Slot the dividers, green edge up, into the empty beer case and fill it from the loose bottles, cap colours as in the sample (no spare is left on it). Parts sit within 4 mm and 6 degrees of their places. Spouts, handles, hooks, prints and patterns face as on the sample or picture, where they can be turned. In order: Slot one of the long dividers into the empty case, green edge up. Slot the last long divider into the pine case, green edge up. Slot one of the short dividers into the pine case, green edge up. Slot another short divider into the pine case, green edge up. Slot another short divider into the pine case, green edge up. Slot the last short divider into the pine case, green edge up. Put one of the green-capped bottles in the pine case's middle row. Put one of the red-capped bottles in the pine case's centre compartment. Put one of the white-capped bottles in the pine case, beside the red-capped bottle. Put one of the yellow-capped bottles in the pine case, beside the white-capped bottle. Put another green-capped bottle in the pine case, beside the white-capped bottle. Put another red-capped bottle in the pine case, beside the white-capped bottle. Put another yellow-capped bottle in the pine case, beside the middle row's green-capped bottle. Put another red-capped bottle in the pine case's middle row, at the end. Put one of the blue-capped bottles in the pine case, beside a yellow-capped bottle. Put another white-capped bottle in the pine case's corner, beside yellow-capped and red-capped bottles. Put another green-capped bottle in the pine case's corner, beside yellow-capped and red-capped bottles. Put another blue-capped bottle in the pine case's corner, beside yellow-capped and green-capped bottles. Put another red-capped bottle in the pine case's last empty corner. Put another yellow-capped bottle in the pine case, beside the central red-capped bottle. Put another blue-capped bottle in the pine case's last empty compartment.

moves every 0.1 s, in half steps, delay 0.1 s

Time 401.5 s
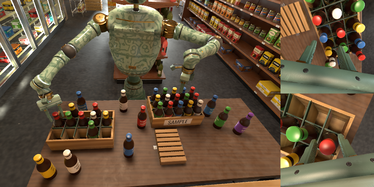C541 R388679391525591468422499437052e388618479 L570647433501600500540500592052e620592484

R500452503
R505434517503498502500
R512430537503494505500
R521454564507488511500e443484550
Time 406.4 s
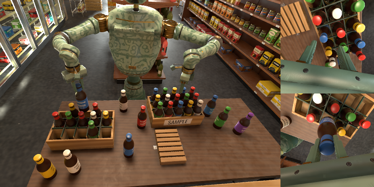C541 R420643413499600499427499432029e383598476 L570647432501600500540500592052e620592484

R499564504502502501500
R500574503
R500580503503502500500
R499582502
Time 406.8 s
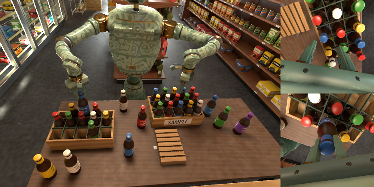C541 R420657414499600500426499433029e384605477 L570647432501600500540500592052e620592484

R500582503e515554510
R500576503e517548508
R500558503e512530504
R500536503e509516502
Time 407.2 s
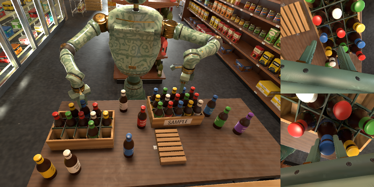C541 R420675414500600500426500433029e387616479 L570647432501600500540500592052e620592484

R500520503e504510501
R499510502499500502523e502504501
R500504503
hold
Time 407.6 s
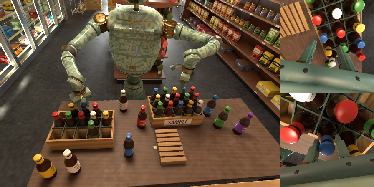C541 R420680414499600500426499433051e388618479 L570647433501600500540500592052e620592484

hold
hold
hold
R500474500
R503446502500502500500
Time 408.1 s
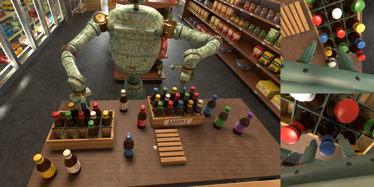C541 R420680414499600500426499433052e388618479 L570647433501600500540500592052e620592484

R522432514501504498500
R542432528501506498500
R563458542500510500500
R580488553500512500500
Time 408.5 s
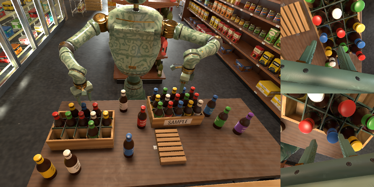C541 R426666418499600499423499436052e385612478 L570647433501600500540500592052e620592484

R588502556500514500500
R590506558501516498500
R590506558501516498500
R590506558501514498500
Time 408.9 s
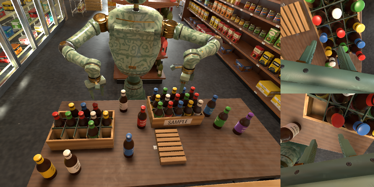C541 R443666429499600499417499444052e387612477 L570647433501600500540499592052e620592484

R587506558500514500500
R587506558500516500500
R587506558501516498500e551508474
R584504555501514498500e554510476
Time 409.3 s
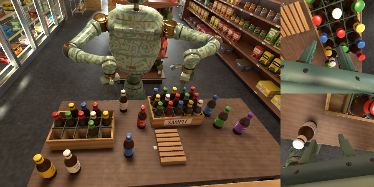C541 R462667441499600499411499454052e395613472 L570647433501600500540500592052e620592484

R571504546500512500500
R551502535500510500500
R526500518
hold
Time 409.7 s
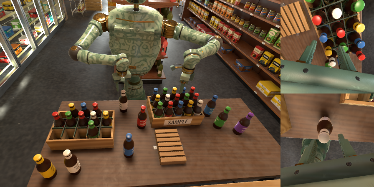C541 R477668451499600499407499463052e406614467 L570647433501600500540500592052e620592484

R500500500
hold
R500504500
R500524500
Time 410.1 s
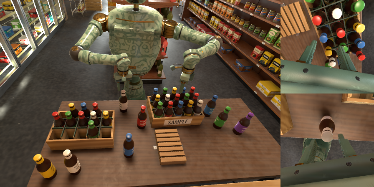C541 R478669452500600499407499463052e406614467 L570647433501600500540500592052e620592484

R500546500
R499556502
R499552502
R500532500
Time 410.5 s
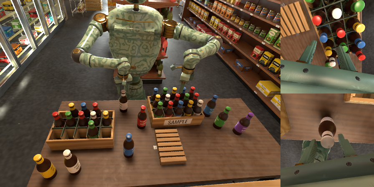C541 R478677452500600499407499463052e407619469 L570647433501600500540500592052e620592484

R500512500500500500460
R499504502500500500460
R500502503500500500460
R500502500500500500490
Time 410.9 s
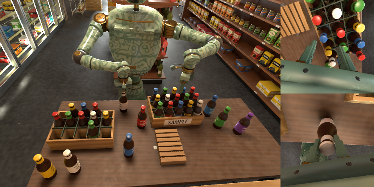C541 R478682452500600499407499463029e407622470 L570647433501600500540500592052e620592484

R500496500500500500490
R499474502498500499490
R499444502500498500500e494472488
R500414500500490500500
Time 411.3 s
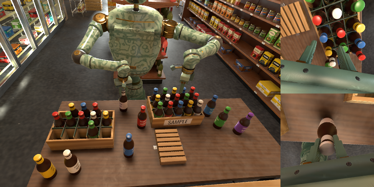C541 R478678452500600499407499463030e407621470 L570647432501600500540499592052e620592484

R497392498498480499500
R482388491498476499500
R464398484498476499500
R444412474498474499500e455450508
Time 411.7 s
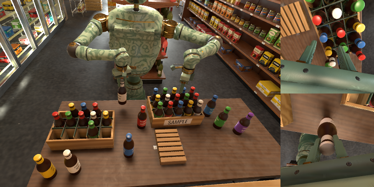C541 R475657451499600500413499450030e404608466 L570647432501600500540500592052e620592484

R428424469498474499500
R418432466500474500500
R414436463499474502500
R416438462497474500500
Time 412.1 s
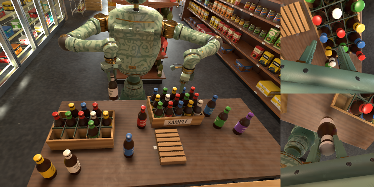C541 R459642444499600500425500434030e393598469 L570647432501600500540500592052e620592484

R414440463498474499500
R414440463498476499500e458482531
R414440463498476499500
R413442462497474500500
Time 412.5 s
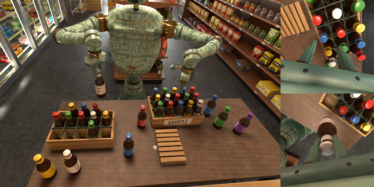C541 R441630436500600500438500421030e383593475 L570647432501600500540500592052e620592484

R411446461497474500500
R407456460500474500500
R404466460500474500500e482484516
R402480459497476500500e482492519
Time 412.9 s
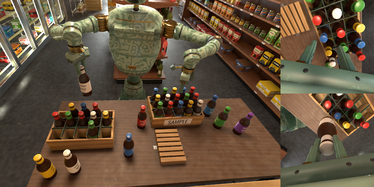C541 R421621427499600501455501411030e378589480 L570647433501600500540500592052e620592484

R401490458497476500500e490494510
R398492458499474502500
R400496459499474502500
R407508460499474502500
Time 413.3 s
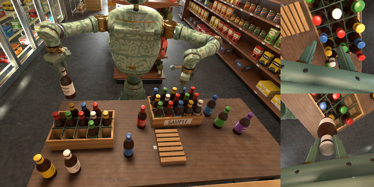C541 R399619417499600500473500404030e376588482 L570647433501600500540500592052e620592484

R418530466500474500500
R446562481500474500500
R478586493500476500500
R494582501502480501500
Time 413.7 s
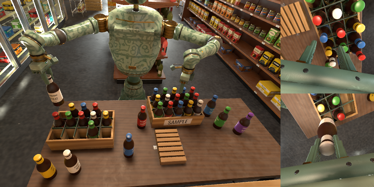C541 R385630411500600499492499400030e378595480 L570647432501600500540500592052e620592484

R500560503502484501500
R503530502
hold
hold
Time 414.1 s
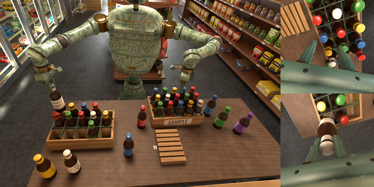C541 R385642411499600500501500400030e378604481 L570647432501600500540500592052e620592484

hold
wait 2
R500518500
R500542503
R500564503
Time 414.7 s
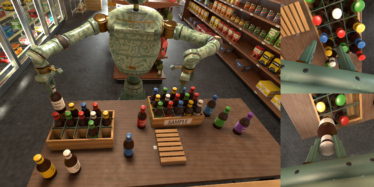C541 R385645410499600500501500400030e379605482 L570647433501600500540500592052e620592484

R499576502
R500582503502500501500
R500582503
R502582504
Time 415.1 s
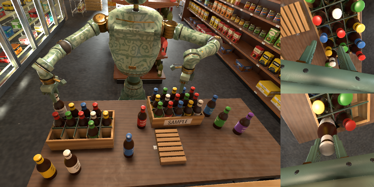C541 R385665410499600499501499400030e381615483 L570647432501600500540500592052e620592484

R502576504
R500558503
R500538503
R500518503
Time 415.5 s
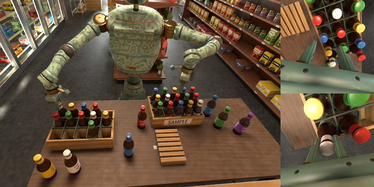C541 R385678410499600500502500400030e383620484 L570647432501600500540500592052e620592484

R500510503500500500522
R502504501
hold
hold
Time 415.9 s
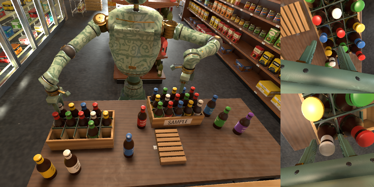C541 R385680411499600500502500400052e384621484 L570647433501600500540500592052e620592484

hold
hold
R499494502 L504500501500498500500
R499478502 L522504497496490502500
R500456500 L541510494495478503500
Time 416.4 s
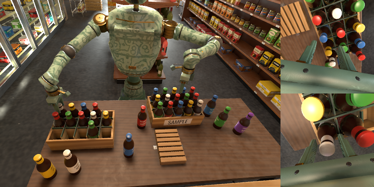C541 R385680411499600500502500400052e384621484 L570647433501600500540500592052e620592484

R502430501 L555512492493470505500
R502418501 L561514490492468507500
R500428500 L564516489492468507500
R499448502 L564516489492466507500
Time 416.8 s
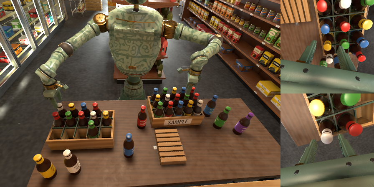C541 R385666411499600499501499400052e381616484 L581650431497600495520505598052e624593492

R499472502 L564516489492466507500
L564516489492468507500
L564516489494468508500
L563516491494466508500
